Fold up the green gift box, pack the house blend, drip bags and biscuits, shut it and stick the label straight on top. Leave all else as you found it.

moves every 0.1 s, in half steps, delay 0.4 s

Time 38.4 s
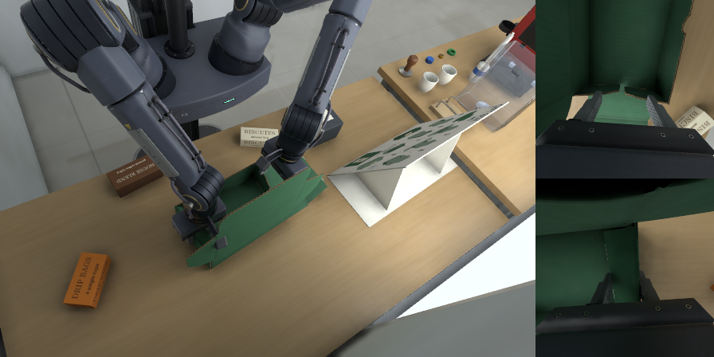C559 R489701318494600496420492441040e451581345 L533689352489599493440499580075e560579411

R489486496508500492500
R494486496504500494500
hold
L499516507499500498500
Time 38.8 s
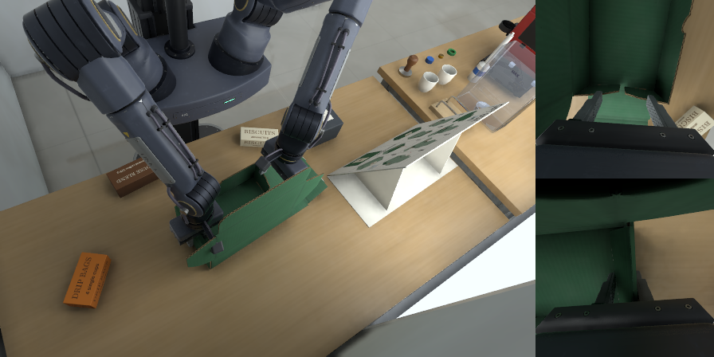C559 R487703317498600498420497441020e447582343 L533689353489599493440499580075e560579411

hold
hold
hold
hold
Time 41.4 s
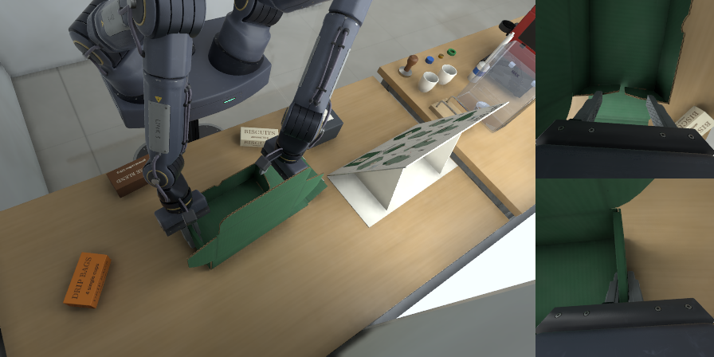C559 R487704315528588462420500440009e477579363 L533689352489599492440500580074e560579411

R500518500
R500508500
R500494500497502499500
R499478503503502503500
R501462506512500508500
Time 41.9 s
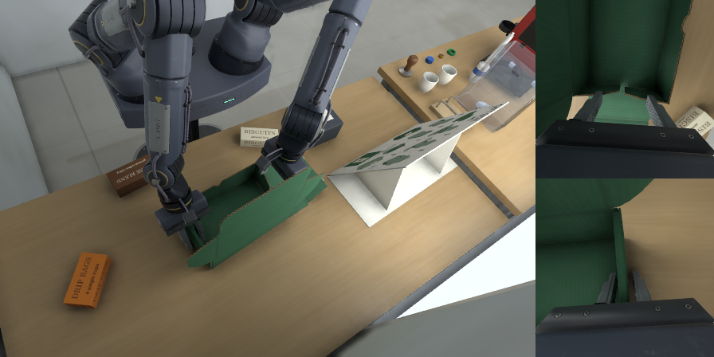C559 R487704315528588463420500440025e477579363 L533689352489599492440500580074e560579411

R497452503515500511500
R497442497514500513500e333466452 L499516507
R494438496514500513500e365482469
R496438502519500514500e405490486
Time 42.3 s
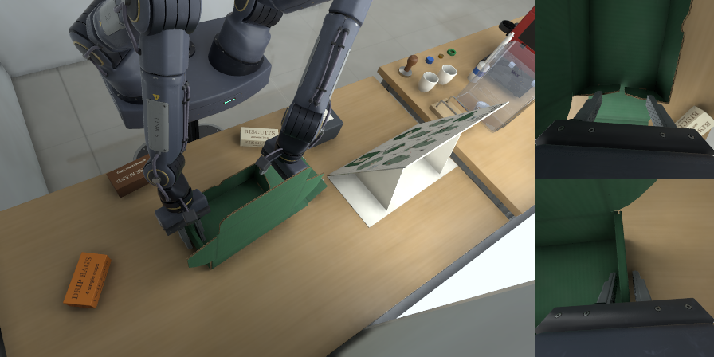C559 R488701315526590465419500441025e467573361 L533689352489599492440500580074e560579412

R507448510524500516500
R518464521528500519500
R521488524528500520500
R515512520528500519500
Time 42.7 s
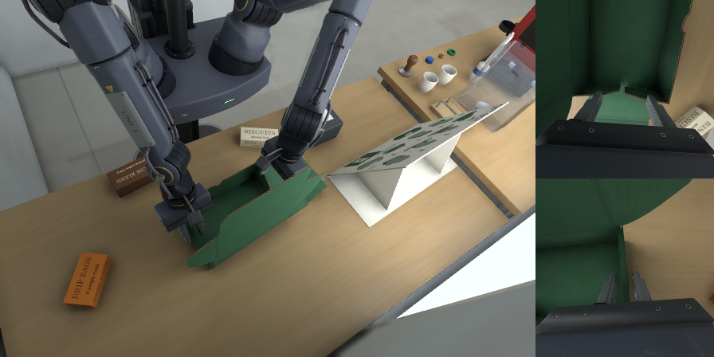C559 R487690315517595475419499441025e440568354 L533689352490599492440500580074e560578411

R505530511521500513500
R500534504
R499526503
R500518500
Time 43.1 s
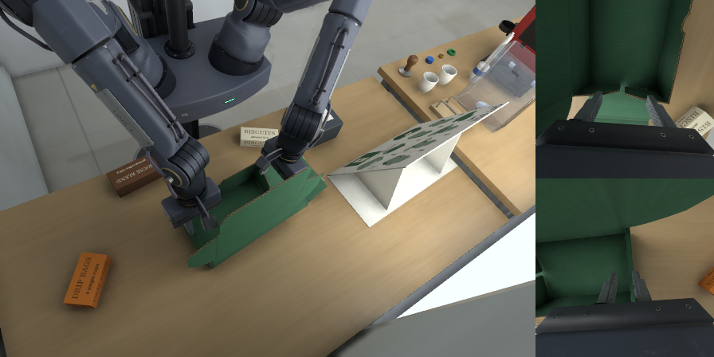C559 R490684319504600494419499441025e440572350 L533689352489599492440500580074e560579411

R498518501
hold
hold
hold
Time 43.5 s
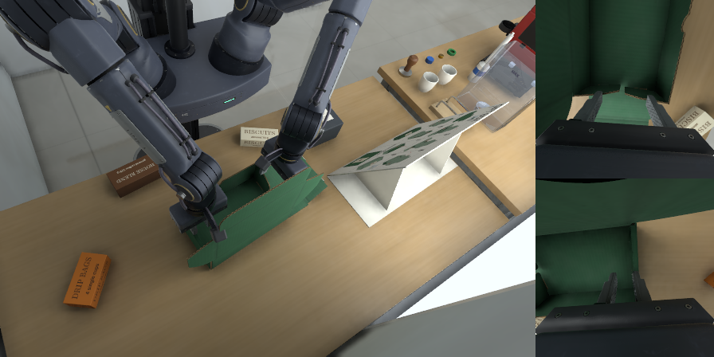C559 R490688319500600500419500441025e442575348 L533689352490599492440500580074e560579411

hold
R498496501 L508482514502496499500
R495478498 L519452520502492499500
R483474490 L527446521501480502500
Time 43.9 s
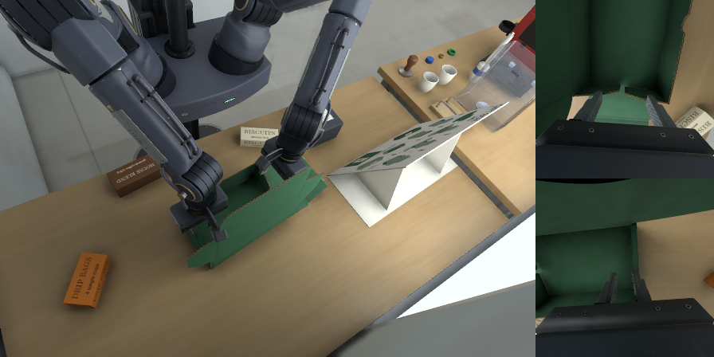C559 R490688319499600500419499441025e443575348 L533689352489599492440500580074e560579411

R471488484 L530466524502470504500
R477534486 L534486523504464505500
R491566493500500500497 L536494524504462505500
R498556501500500500497 L536498524504462505500
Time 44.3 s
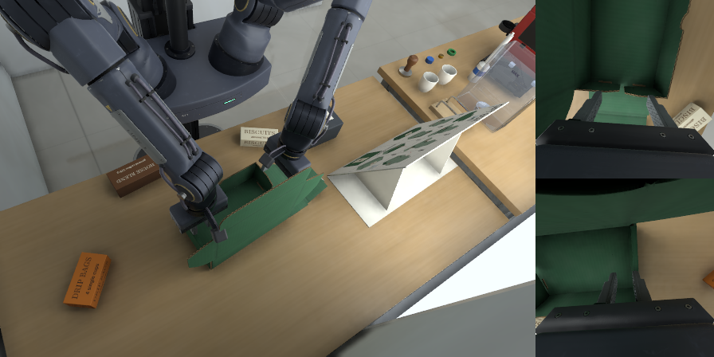C559 R490685319500600500419500441025e440573349 L536684355490599493436499577076e561574417

L534496524504460505500
R499500503 L534494524504462505500
R499498503498500501497 L534496524504462505460
R501500502500500500497 L537500525504462505460
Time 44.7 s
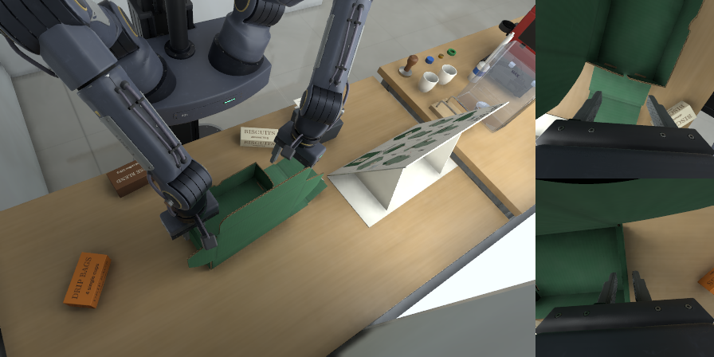C559 R486693316500600501419500441025e441578345 L543681359488599492419495558076e562571423

L534502524504462505460
R498500501500500500497 L534504523505462507500
L534510523505464507460
R499500503500500500497 L532514523504464505463
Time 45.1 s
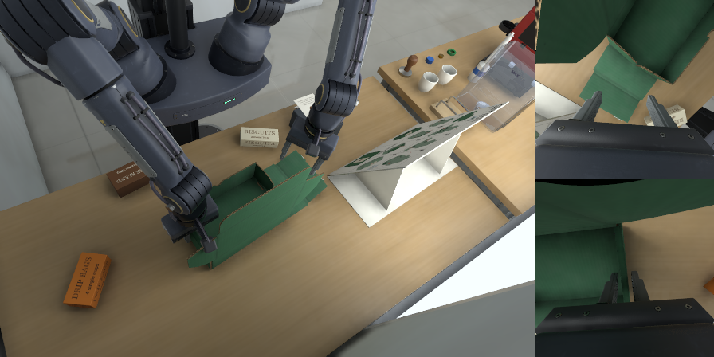C559 R486694316500600500419500441019e442578345 L550680364487599492406490533076e564569428

L530518524504462505500
R499500503500500500497 L527520523504462505500
L529524522504462505500
R500498500500500500497 L528524520504462505500
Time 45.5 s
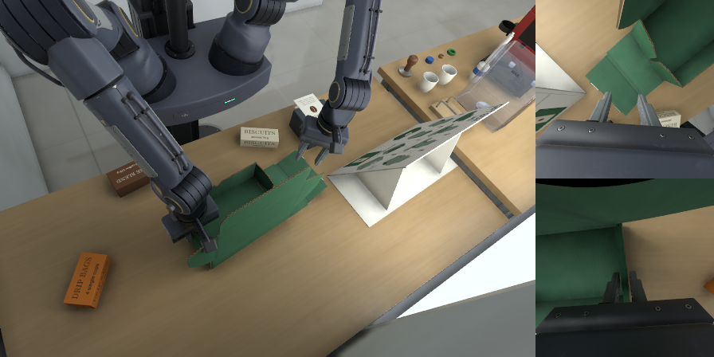C559 R486694316500600500419500441013e442578345 L557681369485598491401485507036e565569431

L528524520504462505500
L527524521504462505500
L527524521504462505500
L527524523504462505500
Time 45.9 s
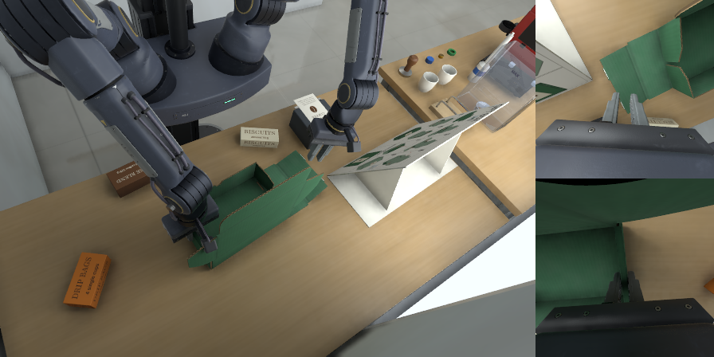C559 R486694316500600500419500441010e442578345 L563686373484598490404482480014e567570432

L527522521504464505500
L517514514503476503500
hold
hold
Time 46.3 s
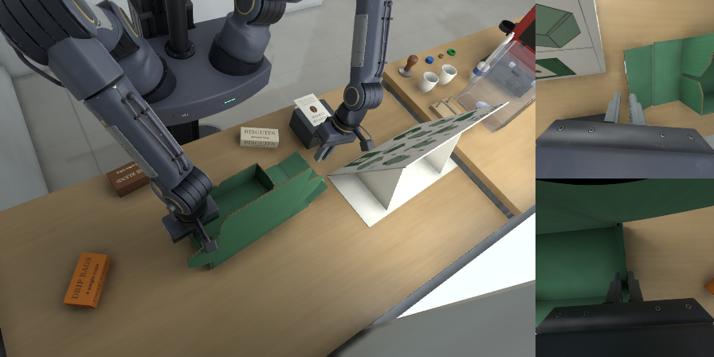C559 R486694316500600500419500441009e442578345 L569691377483598488414480454014e569572432

hold
hold
hold
R496500502 L498498501
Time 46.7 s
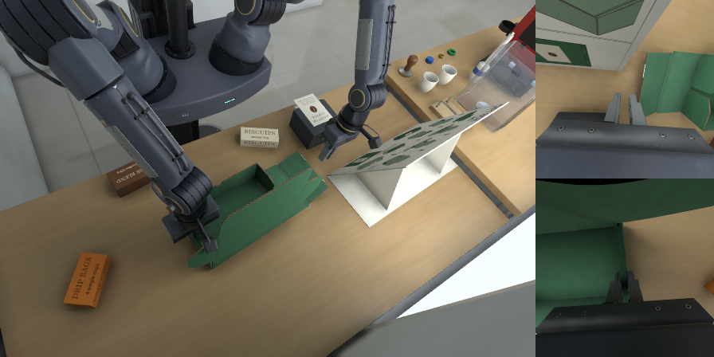C559 R486694316500600500419500441009e442578345 L572694380483598488421479442014e570573432

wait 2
L500498500
hold
L498506501
L496542500
L491576495
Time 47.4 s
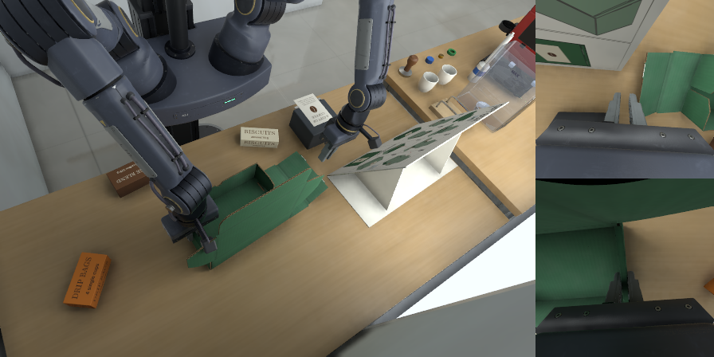C559 R486694316500600500419500441009e441578345 L572693380483598488421479442014e570573432

L482564488500498500500
L473524483499498498506
L473478483502500495500
L477452488505500491516
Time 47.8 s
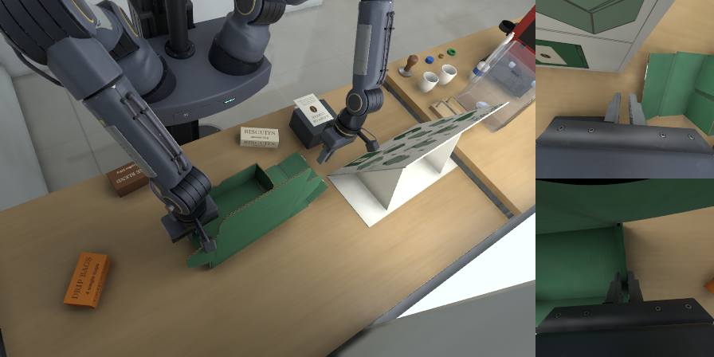C559 R486694316500600500419500441009e441578345 L571701379483598488421479442014e573578427

L479438487508500488500
L477434486508500488532
L471432482507500491500
L466434477504500494519
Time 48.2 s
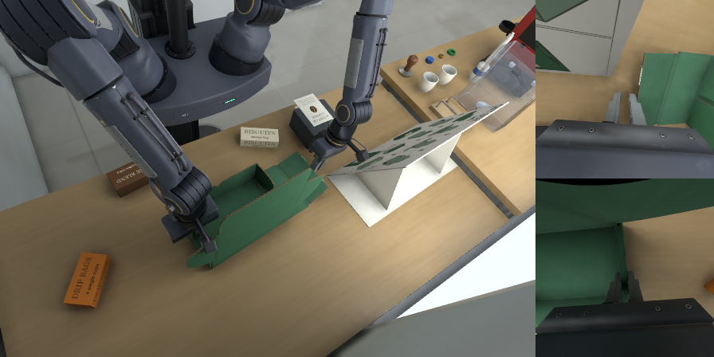C559 R486694316500600500419500441009e441578345 L567700375486598490421483441013e568576423

L456438469
L447448464500500500511e474484500
L439462459
L435476454
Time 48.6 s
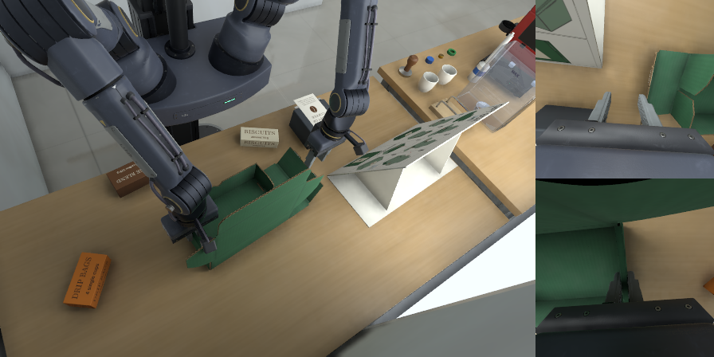C559 R486694316500600500419500441009e441578345 L561687372493600494420491440059e556567423

L425492447
L423506446
L429526450
L438540457500500500500
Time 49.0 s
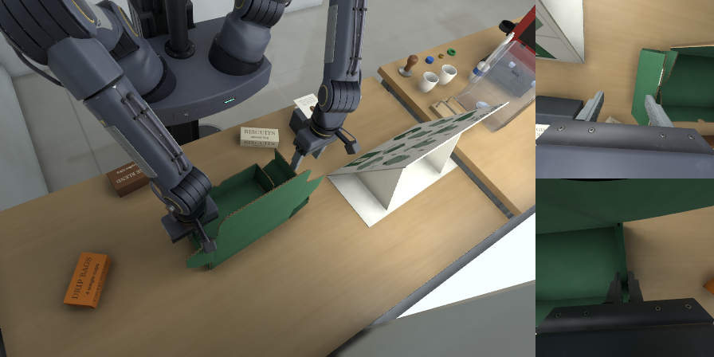C559 R486694316500600500419500441009e442578345 L550679363493600495420491440069e550565422

L456544469503500497500
L469542478504500494493
L483540490505500491500
L492542497506500489484
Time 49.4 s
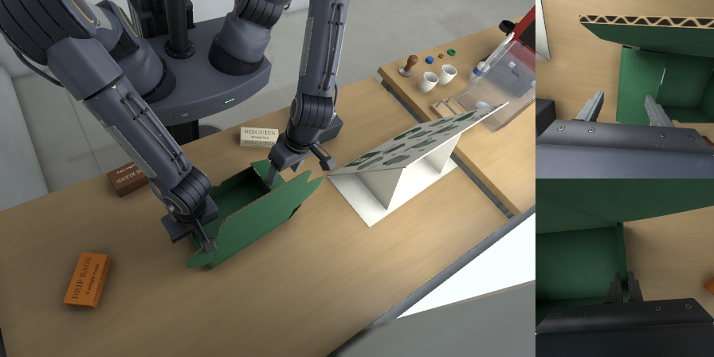C559 R486694316500600500419500441009e442578345 L536683352493600495420491440070e543569411

L498542501509500490500
L502542504507500491491
L505540507505500491500
L506540508505500491494
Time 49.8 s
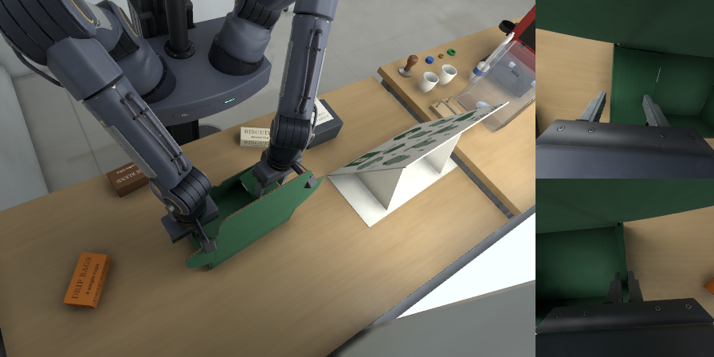C559 R486694316500600500419500441009e441578345 L531692349499600499420498440054e536574402

L510536509504500494500
L508532508503500497487
L508518509500500500500
L508508508496500506468
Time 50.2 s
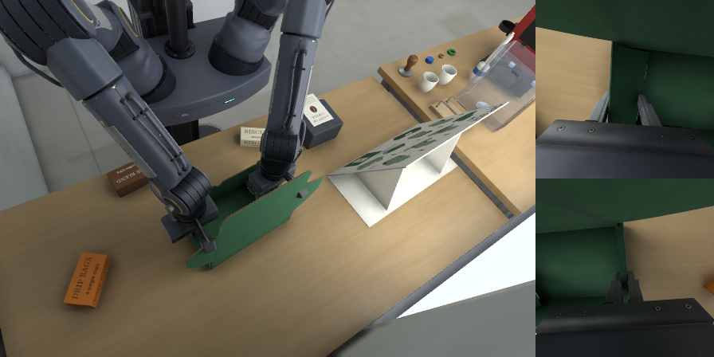C559 R486694316500600500419500441009e441578345 L532700349505600503420506440039e532579396

L508496509495500509500
L508486509494500507500
L507486506497498503500
L503490503498498501500
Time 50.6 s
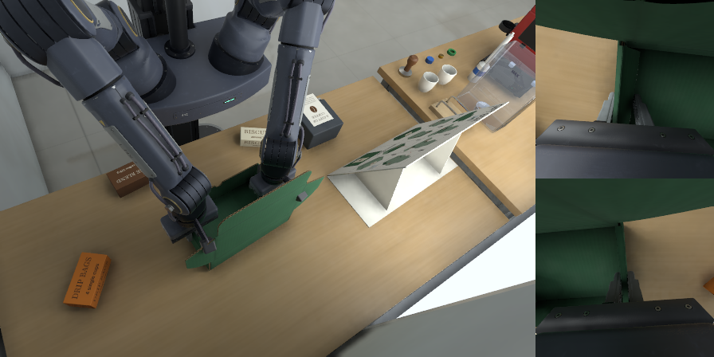C559 R486694316500600500419500441009e441578345 L534704351504600503420505441019e534581395

hold
hold
hold
hold
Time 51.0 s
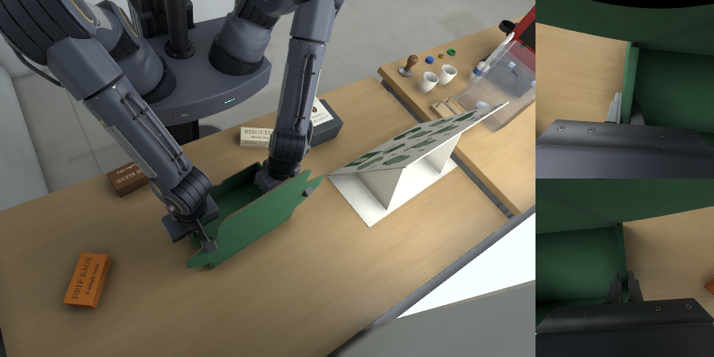C559 R486694316501600501419501441009e441578345 L535702352500600500420501440009e537580397

hold
L502498499485500496506
L504500498475500487500
L503498497468500481500
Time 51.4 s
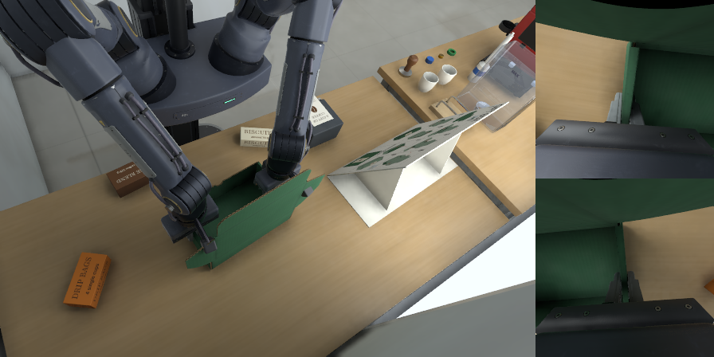C559 R486694316501600501419501441009e441578345 L535702352501600501420502440009e537580397

L504498498467500479506
L503498497467500479500
L504500498470498480500
L504500498470498480500
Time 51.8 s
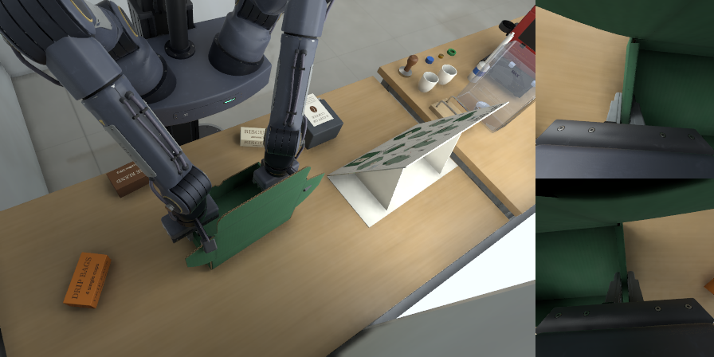C559 R486694316501600500419501441009e441577345 L535702351509599489420501440009e529577398

L504502498472498481500
L504508498481500486500
L503514501
L503522503
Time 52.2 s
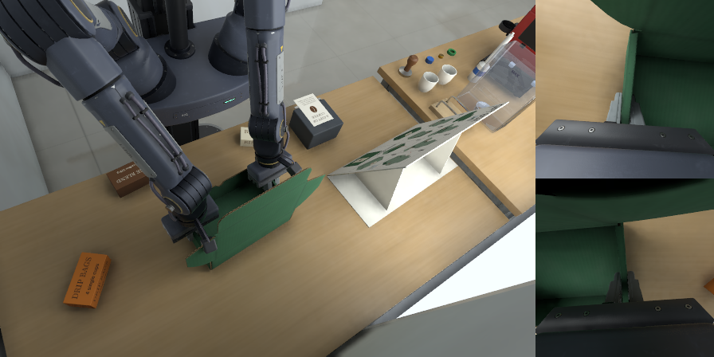C559 R486694316500600501419501441009e441578345 L536703350523592468420500440010e505577397

R498500501498498501500 L503528503
L503528503
hold
hold
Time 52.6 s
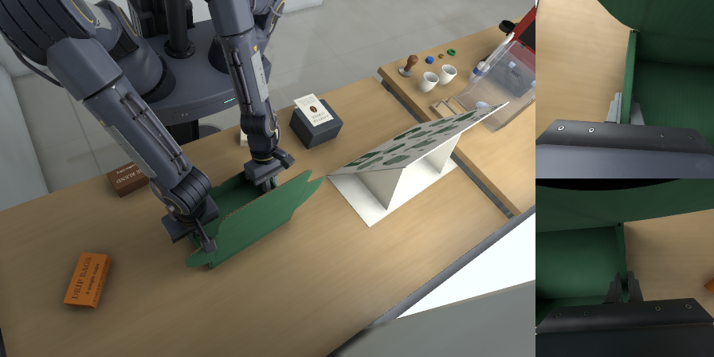C559 R486694316500600501419501441009e442578345 L536703350528588462419499441009e495581396

L503524503498498496516
hold
hold
hold
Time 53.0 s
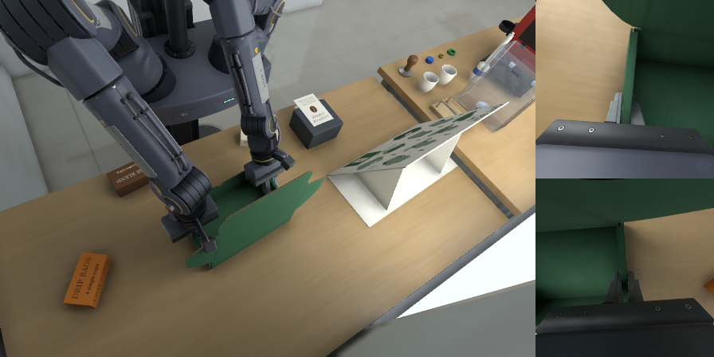C559 R486694316500600500419500441009e442578345 L536704350527588462420499441010e495582396

L504522505
hold
L503518503
L503508503
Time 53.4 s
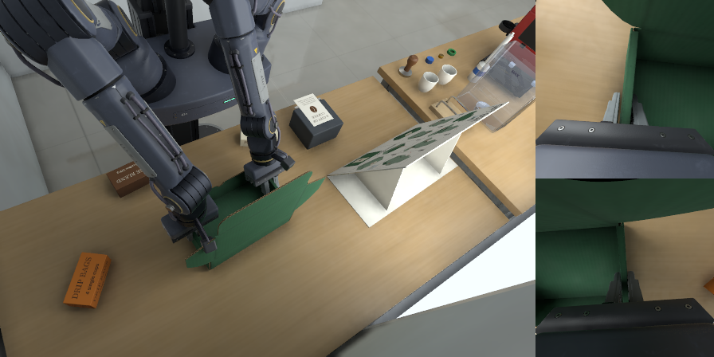C559 R486694316500600500419500441009e442578345 L536704350527588462420499440026e495582395

L502494504498500496500
L500468504508500503500
L498440505519500514500
L500416504526500519500
R502500504500500500517 L499406503529500522500
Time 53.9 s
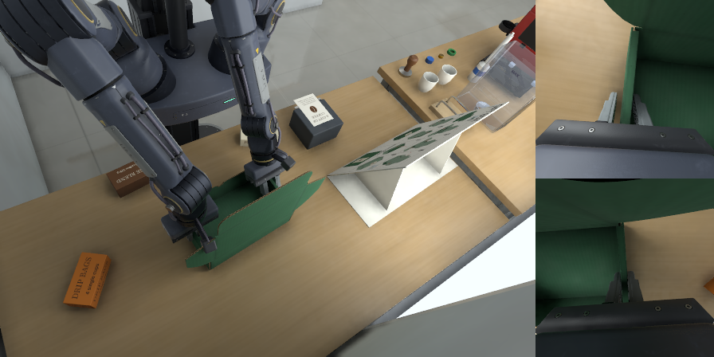C559 R486694316500600500419500441009e442578345 L536704350527589463420499440026e495581396

L486426497531500522500
L475458491531500522500
L475494491529502522500
R500498500 L482518494524502520500
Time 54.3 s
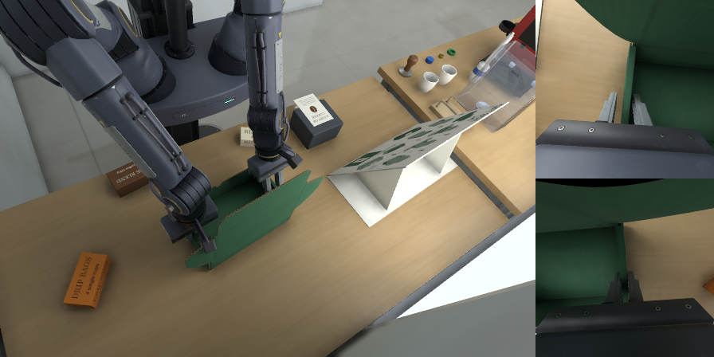C559 R486694316500600500419500441009e441578345 L536692351518595476420500440026e521567406

L492532501514500513500
R501492502 L496530502
R503460501 L500522504
R508432499500498500500 L502520504
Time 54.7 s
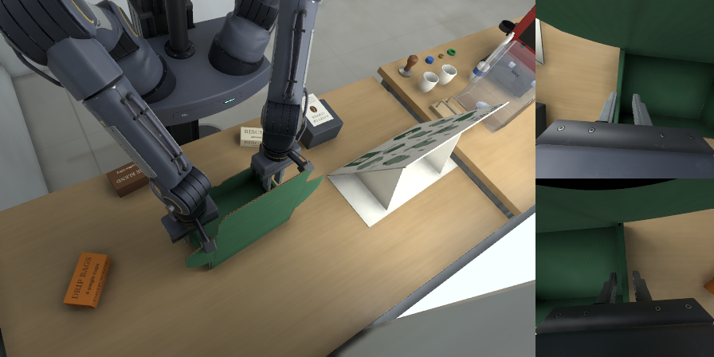C559 R486695316500600500419500441026e442578345 L531685349503600496420500440026e533571404

R508444499
R504476500
hold
hold
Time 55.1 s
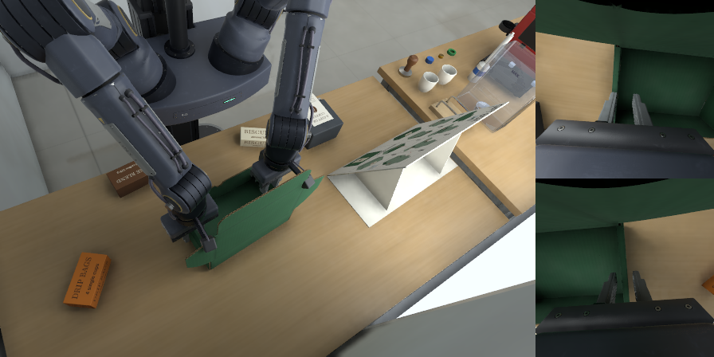C559 R486689316500600500419500441026e440574347 L531688348500600500420500440026e534572403

hold
hold
R478466490 L506476508e514488518
R453438477 L516436517
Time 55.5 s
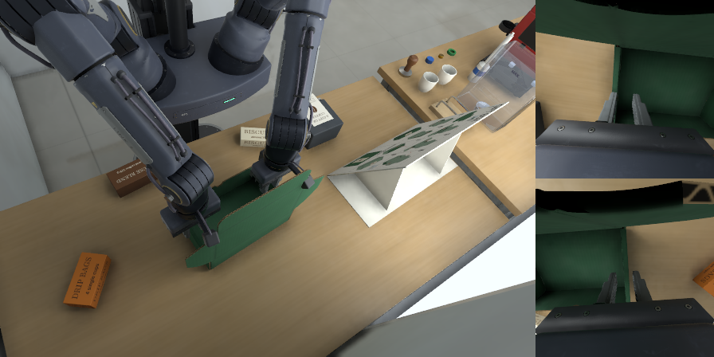C559 R487684316500600500420500440026e439573348 L531688348500600500420500440026e534573403

R432438468499492498500 L538424538
R426466469499484498540 L560444564
R434486472498474496540 L577470574500500500500
R441492475498466494540 L581478578
R446492491499462494540 L573474580
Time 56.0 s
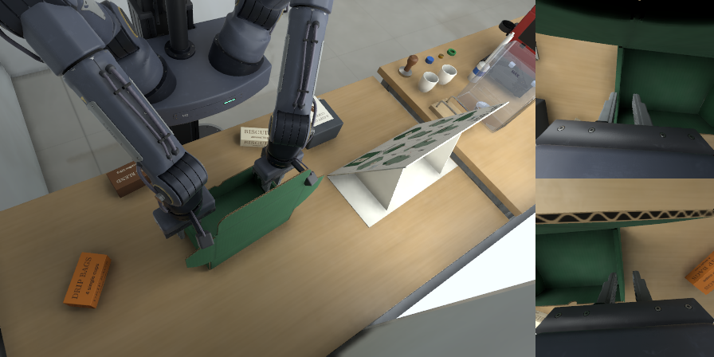C559 R481677312500600500420500440026e431569352 L533680350500600500420500440026e537567411

R444494507499460494532 L563462575
R454496529499460494500 L537452556
R462500544499460494500 L516452537
R475502554499462494500 L503470516
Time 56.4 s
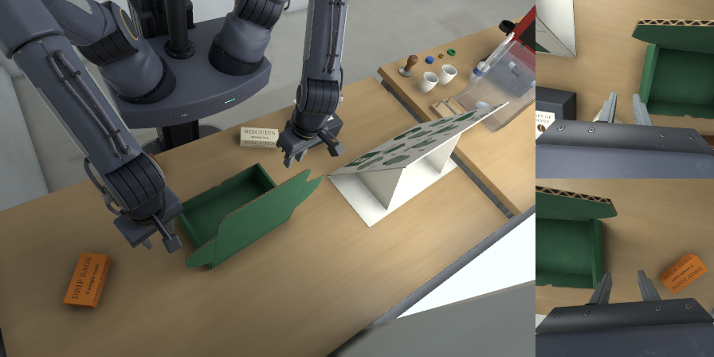C559 R468674306504600500434502425057e421569353 L548674366500600499420499440026e545560425

R480504559499462494500
R484504559499462494500
R485502561499460492500
R483502562499462492500
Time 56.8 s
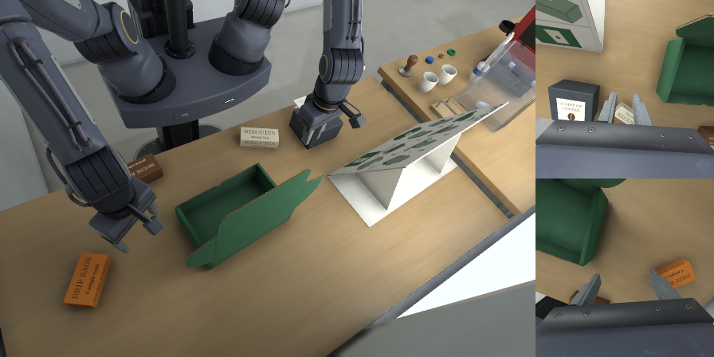C559 R459673312508600501458505409082e413566359 L555664376500600499420499440026e546556437

R483502562499462494500
R482504560499462494500
R482502560499460494500
R482502560499462494500
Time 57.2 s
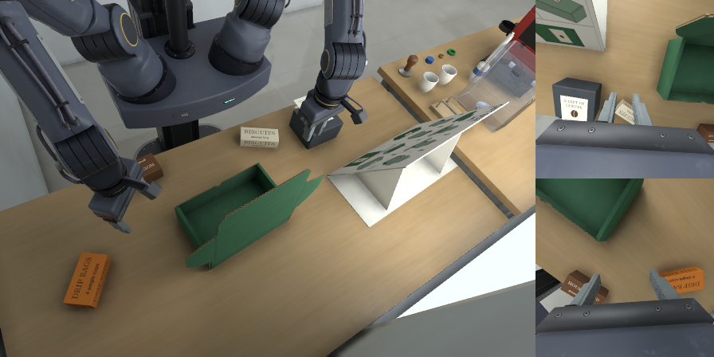C559 R455674324513599503485505401082e408562366 L555664376500600500420500440026e546556437

R481502563499460494500
R483502562499460494500
R483502562499460494500
R483504562499462494500
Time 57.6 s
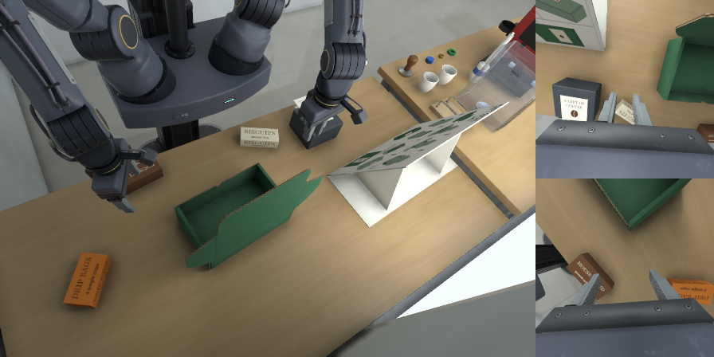C559 R451675336516599507513504401082e404560373 L555664376500600500420500440026e546556436

R482504560499462494500
R482502555499464494500
R485502550499468494500
R490500533
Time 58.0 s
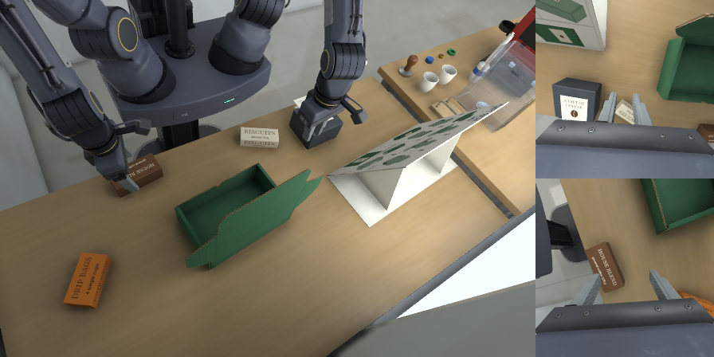C559 R447676349518598511541503409082e403557380 L555664376500600500420500440026e546556436

R497500512500494500500
hold
hold
R500526500
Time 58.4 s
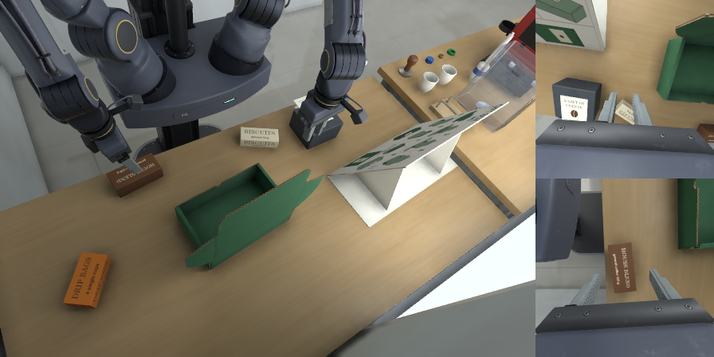C559 R444676359519597515561500421082e403555385 L555664376500600500420500440026e546556436

R500552500
R498568501
R497568499500502500500e485548419
R498562501e493546427
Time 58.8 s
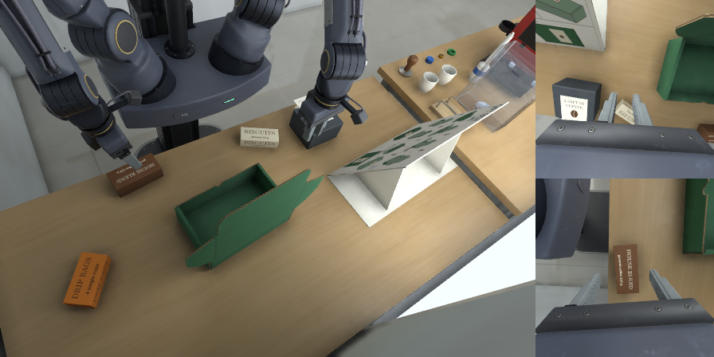C559 R444677360519597515562500421082e402556383 L555664376500600500420500440026e546556436

R500554500e505540437
R501540502e512528451
R501526502e511518469
R499512503e507508486
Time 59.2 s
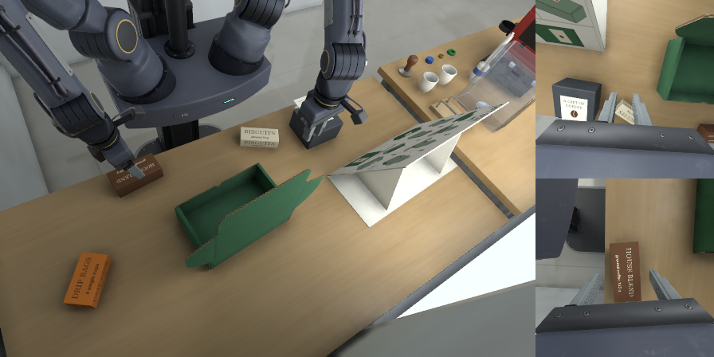C559 R444691359519597515561501421082e400566366 L555664376500600500420500440026e546556437

Re502502495
hold
R500498500500500500493
hold
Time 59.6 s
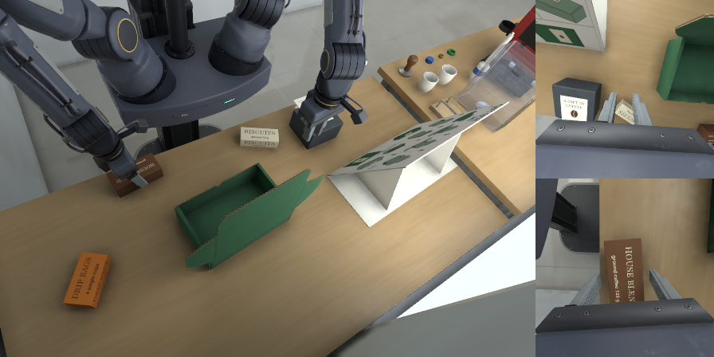C559 R444699359519597515561500421082e402570358 L555664376500600500420500440026e546556437

hold
hold
hold
R499498503500500500493
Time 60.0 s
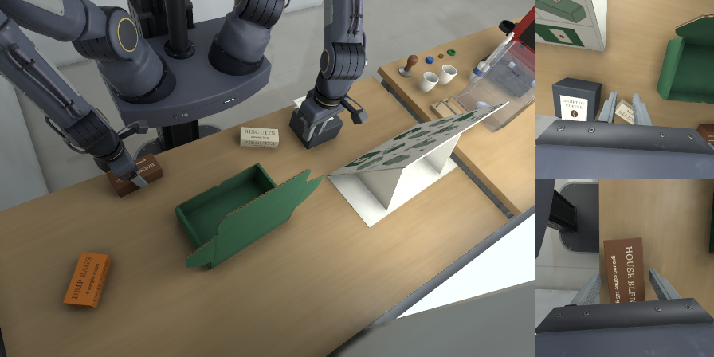C559 R444699359519597515561500421082e401570358 L555664376500600500420500440026e546556436

hold
R499500503499500498493
hold
R501498502500500500493
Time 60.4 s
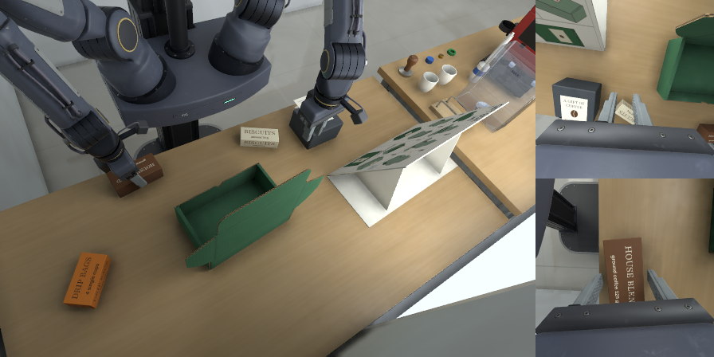C559 R444699359519597515561500421069e401570358 L555664376500600500420500440026e546556436

R501498502
R501498502498500501493
hold
R501498502500500500493
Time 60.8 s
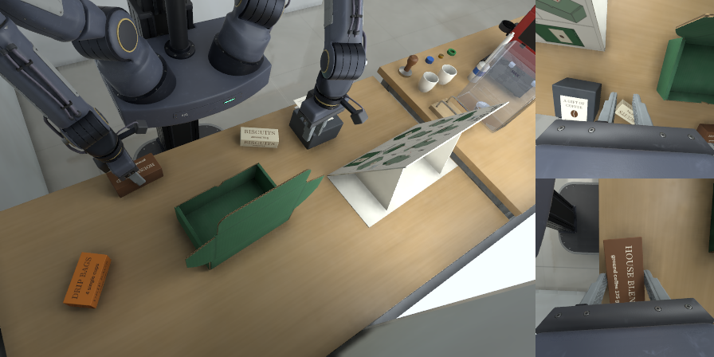C559 R443699359520597515561500421057e401571358 L555664376500600500420500440026e546556436

hold
hold
hold
R498456501
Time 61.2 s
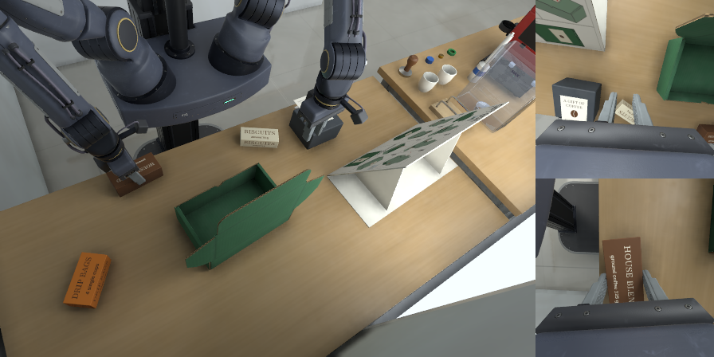C559 R444699359519597515561500421057e401570358 L555664376500600500420500440026e546556436

R500414500500504500500
R505406502500514500500
R513422501500526500500
R527438497500534500500
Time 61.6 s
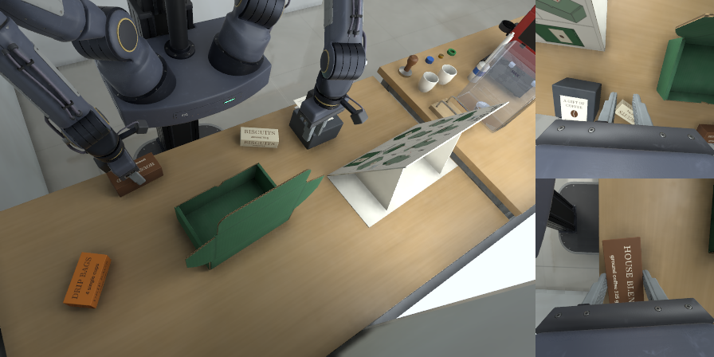C559 R444696359519597515561500421057e400568362 L555664376500600500420500440026e546556437

R541448493500538500500
R554464490499538498500
R562478487499538498500
R564490488502538499500
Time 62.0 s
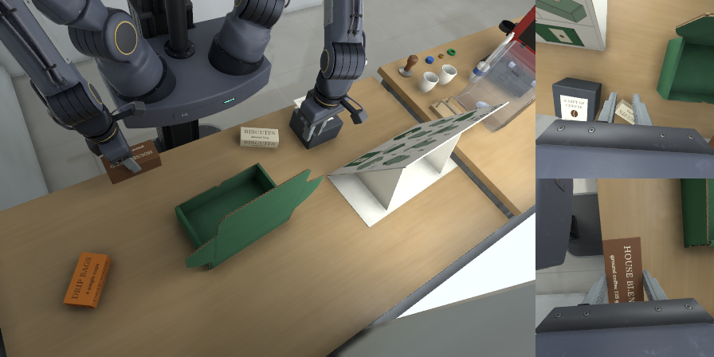C559 R446679359521597511547500412057e401557381 L555664376500600500420500440026e546556436

R564496488500538500500
R566500487499540498500
R567500489499540498500
R564500488500538500500
